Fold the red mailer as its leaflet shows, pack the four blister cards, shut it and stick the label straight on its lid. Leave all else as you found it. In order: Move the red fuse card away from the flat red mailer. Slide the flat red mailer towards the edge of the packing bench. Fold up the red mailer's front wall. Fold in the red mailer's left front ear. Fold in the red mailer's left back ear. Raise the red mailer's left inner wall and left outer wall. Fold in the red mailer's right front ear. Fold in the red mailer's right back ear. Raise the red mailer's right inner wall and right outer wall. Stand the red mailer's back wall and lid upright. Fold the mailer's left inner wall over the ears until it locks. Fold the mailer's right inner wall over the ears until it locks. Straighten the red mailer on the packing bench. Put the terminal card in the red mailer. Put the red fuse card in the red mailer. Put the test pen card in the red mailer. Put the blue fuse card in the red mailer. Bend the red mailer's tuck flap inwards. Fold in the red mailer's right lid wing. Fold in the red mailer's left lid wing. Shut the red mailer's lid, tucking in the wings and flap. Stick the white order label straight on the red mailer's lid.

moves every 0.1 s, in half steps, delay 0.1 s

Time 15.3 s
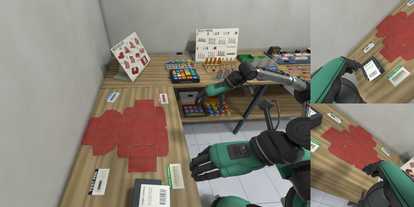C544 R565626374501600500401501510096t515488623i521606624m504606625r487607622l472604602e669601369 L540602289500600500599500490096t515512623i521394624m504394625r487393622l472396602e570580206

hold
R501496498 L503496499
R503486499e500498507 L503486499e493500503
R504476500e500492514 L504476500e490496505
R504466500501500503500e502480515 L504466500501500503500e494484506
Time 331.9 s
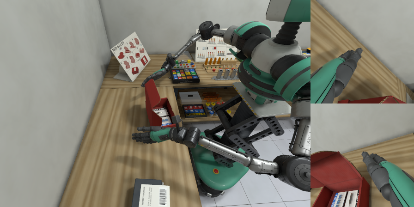C544 R501643439505545411400505497030t556604574i527643597m504653602r483645597l460623586e588584519 L492635357463525589584468544029t555396574i527357597m505347602r483354597l460377585e609619293

R503498502 L502498501
L504498500
R502498501
hold
hold
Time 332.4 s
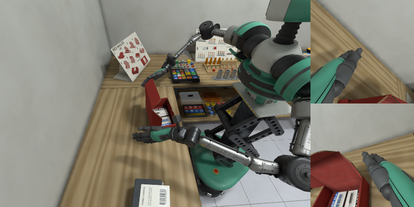C544 R501643439505545411400505497030t556604574i527643597m504653602r483645597l460623586e588583520 L492635357463525589584468544029t555396574i527357597m505347602r483354597l460377585e609619293

hold
R497496498
R490492494501502503500
R479486485500504507500
R469478478500506512500
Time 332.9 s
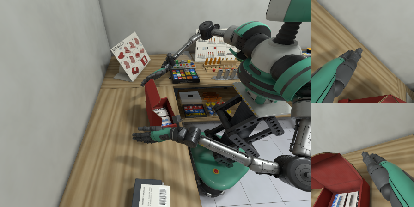C544 R499641438503545411400502498030t556604574i527643597m504653602r483645597l460623586e587584519 L492635357463525589584468544029t555396574i527357597m505347602r483354597l460377585e609619293

R460472473499508513500
R455468467498512515500
R451462462498514515500
R448460463499516513500
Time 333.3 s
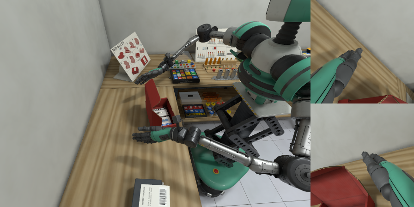C544 R489635431491544411400492506030t556604574i527643597m504653602r483645597l460623586e583588515 L492635357463525589584468544029t555396574i527357597m505347602r483354597l460377585e609619293

R447460464500518512500
R448464466497520508500e481540474
R452468470498522503500e485550472
R460476477498520496500e490554470
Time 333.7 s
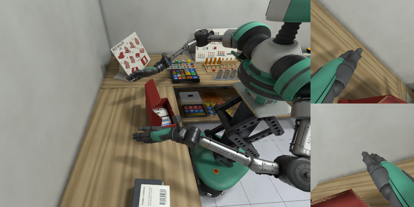C544 R477627423476543413403486520030t556604574i527643597m504653602r483645597l460623586e578596510 L492635357463525589584468544029t555396574i527357597m505347602r483354597l460377585e609619293

R466482486496518491500e493556470
R474496493496514483500e497558467
R482506498496510481500e502560466
R492510505493506477500e508558468
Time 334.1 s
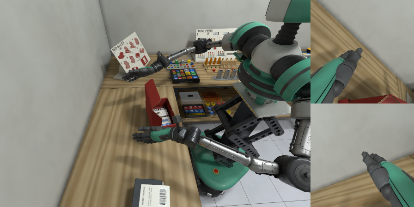C544 R471626421473544414404498529030t556604574i527643597m504653602r483645597l460623586e578608503 L492635357463525589584468544029t555396574i527357597m505347602r483354597l460377585e609619293

R504518509491502476500e514558471
R510520514489496476500e518556471
R516524517489494476500e520552472
R522524518487492480500e522546476
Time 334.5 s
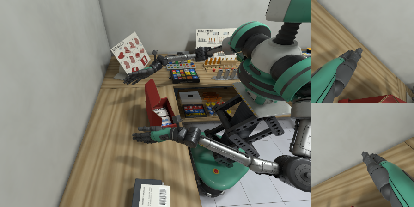C544 R474630423483541411406519527030t556604574i527643597m504653602r483645597l460623586e581620497 L492635357463525589584468544029t555396574i527357597m505347602r483354597l460377585e609619293

R527522521484490483500e525542478
R527520524485488486500e524538480 L500498500
R527518521486488489500e522532483
R523516519486490492500e520526487
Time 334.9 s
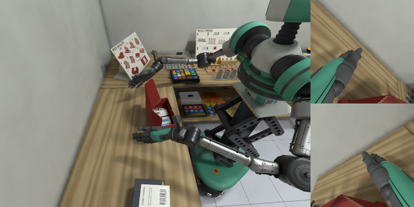C544 R480635427495532405407532516030t556604574i527643597m504653602r483645597l460623586e587628492 L492635357463525589584468544029t555396574i527357597m505347602r483354597l460377585e609619293

R520510517489492495500e516520489
R516508512492494497500e512514491
R509504508497498498500e508508495
R502502504498500499500
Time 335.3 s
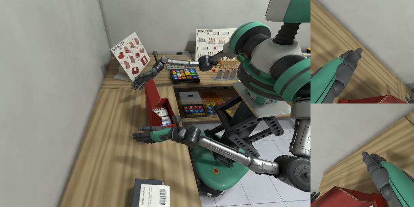C544 R484636430500526403407535510030t556604574i527643597m504653602r483645597l460623586e590632491 L492635357463525589584468544029t555396574i527357597m505347602r483354597l460377585e609619293

R500500500
hold
hold
R500498481501500498500 L506500525500496496500
R500496462 L514500546501492494500
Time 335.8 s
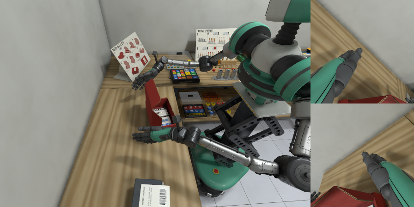C544 R484636430500526403407536510030t556604574i527643597m504653602r483645597l460623586e589632490 L492635358462525589583468544029t555396574i527357597m505347602r483354597l460377585e609620294

R502496459499500497500 L513498548501492494500
R502496466 L509498539500494496500
R501496475 L507498530502496497500
R500498481501500498500 L506498520501498498500
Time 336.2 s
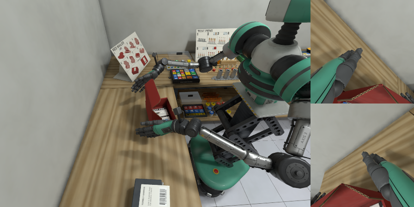C544 R484636422500526403408537510030t556604574i527643597m504653602r483645597l460623586e588632487 L494635367459526587580464548029t555396574i527357597m505347602r483354597l460377585e609626299

L504500512
hold
hold
hold
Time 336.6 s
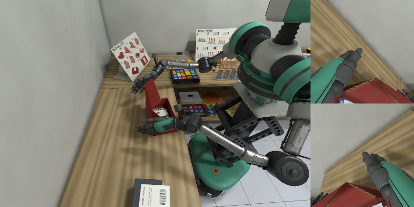C544 R484636420500526404408538510030t556604574i527643597m504653602r483645597l460623586e587632487 L495635369458526587579463549029t555396574i527357597m505347602r483354597l460377585e609627300

R505498484 L497500517
R509498466500502500500 L493500534501498498500e484512523
R514500459500510500500 L497500543499488497500e487528539
R517500461500520500500 L500498542498478499500e497540554
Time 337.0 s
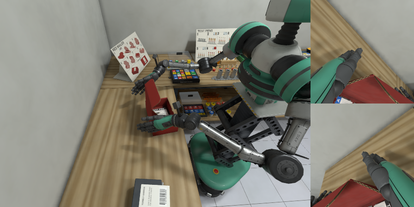C544 R485636414497527404408538513030t556604574i527643597m504653602r483645597l460623586e588634485 L494635375456527586577462552029t555396574i527357597m505347602r483354597l460377585e607630305

R517498468500522500500 L500498538500476500500
R512496472500520500500 L500498531500480500500
R506498475500516500500 L497500524500484500500
R502498482500510500500 L495500516500488500500
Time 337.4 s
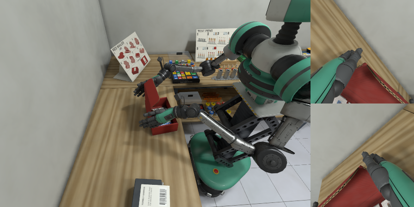C544 R487636408482527405411538527030t556604574i527643597m504653602r483645597l460623586e593638482 L493635381443527578568462563029t555396574i527357597m505347602r483354597l460377585e606637316

R502500489500506500500t499500500 L496500510
Lt501500500
Rt499500501
Rt500500501
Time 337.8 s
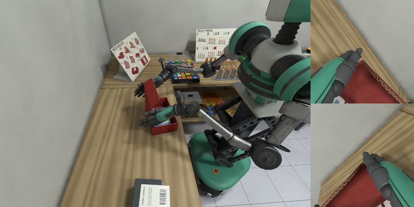C544 R487635407479526406412538530029t554604574i527643597m504653602r483645597l460623586e593639481 L493635382441527576566462565029t557396574i527357597m505347602r483354597l460377585e606638318

Lt500501501
R501500494 L499502506
R501502491t500500501 L497502508t499500501
R501502491
hold
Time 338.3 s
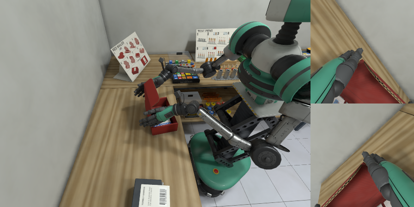C544 R487635407479526406412537530029t556604574i527643597m504653602r483645597l460623586e593639480 L493635383441527576566462565030t557397575i527357597m505347602r483354597l460377585e606638318

Rt500499501
Rt498500501 Lt499500500
R503506492501498503500 L500504504499500502500
R511514493498500515500t497501502 L506510506496502514500t498499500
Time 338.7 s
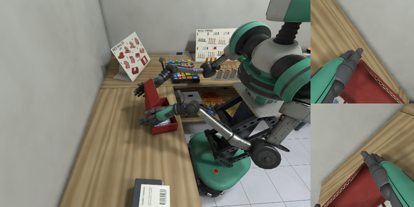C544 R487635407479526406412536530030t557604574i527643597m504653602r483645597l460623586e593639480 L493635383440527576566463565030t556396574i527357597m505347602r483354597l460377585e606638319

R522520495495502527500 L511516509495504527500
R533522497494506532500 L516520508494508532500
R535528496494512532500 L516528508495512530500
R532530494495516530500t497500502 L514530504495512530500t497499501e542518505
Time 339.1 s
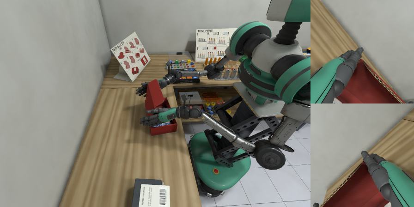C544 R493637408469517406407517534030t558604574i527643597m504653602r483645597l460623586e605644480 L496637383439517578576482563030t558397574i527357597m505347602r483354597l460377585e614642319

R530530493495518530500 L514532504497512531500e545522519
R529530492496516528500t496500503 L516534505497510531500t495499501e549528538
R529530492498514527500t495500502 L520534505498508529500
R530530493499508525500 L524532508498508527500t495499501
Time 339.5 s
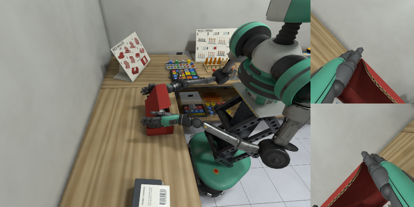C544 R499642408455505411410497544030t556604575i527643597m504653602r483645597l460623586e620649472 L500641383442506581581503558029t556396574i527357597m505347602r483354597l460377585e625647325

R528528494502502520500 L524528508496506521500
R516518493503500511500t498500502 L514518508t496500502
Rt500499502 L506508509t496500502
Rt501499502
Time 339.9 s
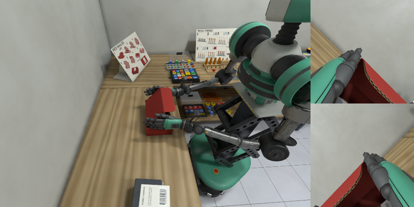C544 R503645408454501411412489545029t552605575i527643597m504653602r483645597l460623586e623649473 L503645383443502582582511556028t553395574i527357597m505347602r483354597l460377585e630649332

R500506493503500499500t501499502 Lt499500502
R501506494t502498502 L500504507499500502500
R506514494505496503500 L507512507495502504500
R512522496510490506500t497500501 L513520506490504505500t499501502
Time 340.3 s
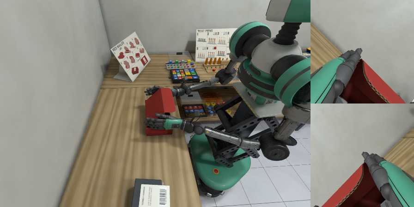C544 R504646408455501411411487544029t554604575i527643597m504653602r483645597l460623586e623649475 L504645383444502583582513556029t554395574i527357597m505347602r483354597l460377585e631649333

R515524498515488507500t500499501 L516524505485506505500
R515524498519488507500t503498501 L517524503482510506500
R514522500524488508500 L517522503478512505500t500501502
R514520500525490506500t504498502 L517520503476512504500
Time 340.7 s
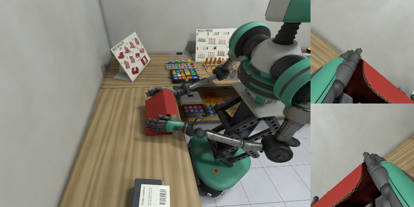C544 R507651409463509408409477535029t553605574i527643597m504653602r483645597l460623586e620645486 L508650382448510585584523548028t554395574i527357597m505347602r483354597l460377585e632648328

R509514496517494503500t504498502 L511514505485508502500t501502502
L505508508493504500500
R500504493506498501500t504497502 L502504508
hold
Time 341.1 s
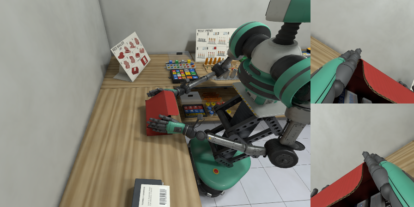C544 R509653410465514407408474530028t554605574i527643597m504653602r483645597l460623586e619644489 L509652382451515586586526544028t553395574i527357597m505347602r483354597l460377585e632647323

Rt504497503 Lt503502502
R501500491503500499500
R500498493508500495500 L501498510495502497500t503502503
R497496493517500484500t504497503 L501492510488502485500
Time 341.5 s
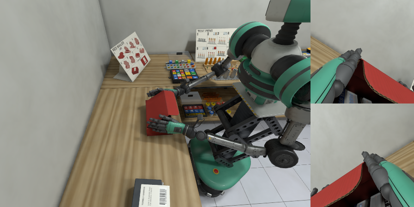C544 R509652410465516407408475530029t555604574i527643597m504653602r483645597l460623586e619643490 L509651382452516586586525544029t555396574i527357597m505347602r483354597l460377585e631646322

R496492495522500476500t504497503 L501488510483502475500t502502503
R499492494526498474500 L502492508479500470500
R500494493527498472500t502497504 L503494507477500469500t503503503
R498494492527498472500t505496504e470488510 L503494507477502469500t505504503e421406427
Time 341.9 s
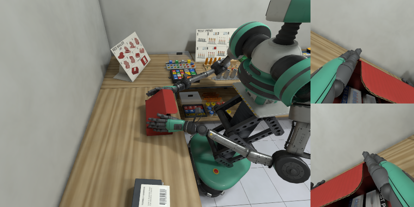C544 R508651411470535411405488527028t554605573i527643597m504653602r483645597l460623586e617641493 L509650381456535583590512543028t551394574i527357597m505347602r483354597l460377585e619632301

R500496493530496474500 L505496508476506471500t504503503
R503500492532490482500 L506498506472510478500t506504503
R505504492532484490500t507495504 L507502507469516485500t508505503
R507506493534480498500t508494503 L509506508468522492500t510506503
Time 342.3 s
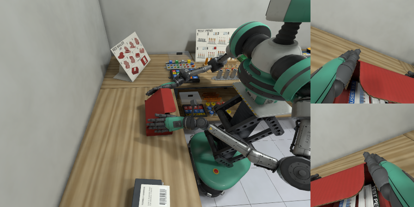C544 R508651413480554418403497522028t552606574i527643597m504653602r483645597l460623586e609636499 L510650379466554577593504538027t549394574i527357597m505347602r483354597l460377585e609616292

R510508492535476501500 L512506507465526495500t509505503
R511510493535474501500t511493503 L513506510464526497500t512506503
R511512490532476501500 L510504514469524497500t513506502
R507508488 L508504517t511506502
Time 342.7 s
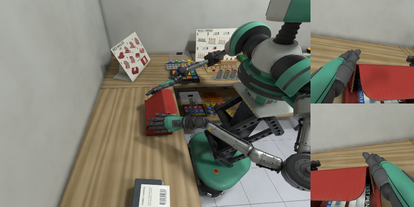C544 R510652414490569428400492506033t559601576i527643597m504653602r483645597l460623586e603629505 L512652378479569570597507522030t556397576i527357597m505347602r483354597l460377585e604607289

Rt504497501 Lt510505501
R500504500506498499500 L501500503494502499500t506503500
Rt499500500 Lt506502499
Rt499500500 L501500503t500500499
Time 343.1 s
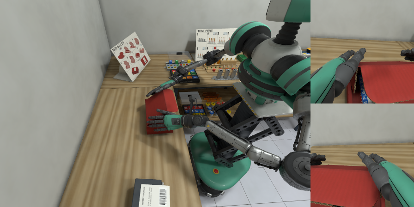C544 R510653414492571430400492504036t563598577i527643597m504653602r483645597l460623586e602628505 L513652378481571567598507520034t563401577i527357597m505347602r483354597l460377585e603606289

Rt497501499 Lt501500498
Rt498501499 Lt497498499e510524506
Rt497501498 Lt496497499e520544513
Rt497503497 Lt496497499e524548515
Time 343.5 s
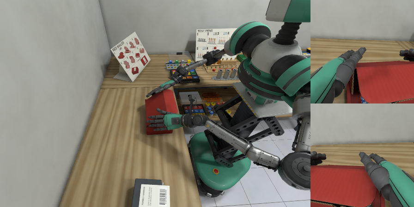C544 R511653414492572431400493504034t560599576i527643597m504653602r483645597l460623586e601628504 L513652378482572567598507519032t561399575i527357597m505347602r483354597l460377585e605611290

Rt497504498 Lt499499499e523550519
Rt497503499 Lt500500499e526552523
Rt495503500 Lt499499499e527554529
Rt499501500 Lt498499499e528554534
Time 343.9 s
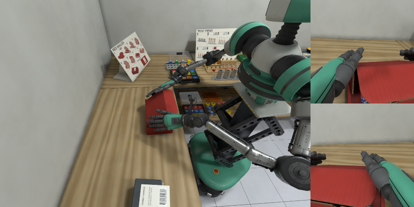C544 R511653414492572431400493504030t557603574i527643597m504653602r483645597l460623586e601628504 L513652378482572567598507519031t559397574i527357597m505347602r483354597l460377585e610622295

Rt499501500 Lt497499500e530556540
Rt498501500 Lt497499501e528556546
Rt498501500 L499502502e528556553
Rt496501500 Le520538540
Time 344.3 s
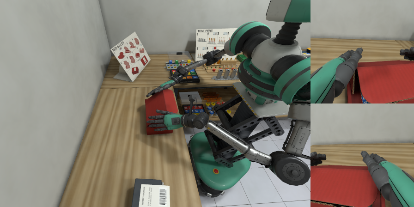C544 R511653414492572431400492503030t558603574i527643597m504653602r483645597l460623586e601628504 L513652378482572567598508519029t556396574i527357597m505347602r483354597l460377585e616634305

L500502500
Rt498501500 Lt501500500
Rt498501500 L500500500
Lt501501500
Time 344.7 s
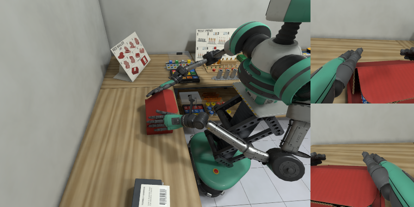C544 R511653414492572431400492503029t556604574i527643597m504653602r483645597l460623586e601628504 L513652378481572567598508519030t557396574i527357597m505347602r483354597l460377585e617636307

R500502500502498501500t498501500 L500500500500502500500t499500500
R501506506507486504500 L500502496493512503500
R502508513510476506500 L502504489487524506500
R499508516515470507500t499500501 L502506485484530507500t497499500
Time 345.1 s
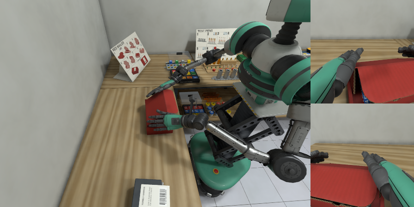C544 R511654416496575434401489494029t556604574i527643597m504653602r483645597l460623586e600625507 L513653377486575564599511509030t556397574i527357597m505347602r483354597l460377585e616633304

R500508514515470510500t499500501 L502506485484530507500t500499500
R501510517514470508500t500500501 L504504486484530507500t501500500
R502510515513472506500t500500501 L502504485485530505500t501500500
R500504512508482505500 L491498488483526504500
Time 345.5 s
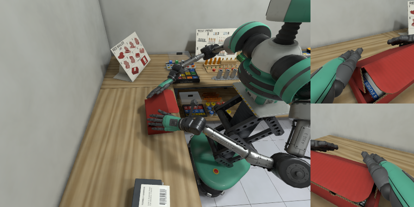C544 R512655419505582443405485471030t557603575i527643597m504653602r483645597l460623586e595618511 L515654374496582557598515485030t557396574i527357597m505347602r483354597l460377585e612626298

Rt499500500 L483490489483520501500
Rt497501500 L487490494488512500500t499500500
hold
Rt498501500
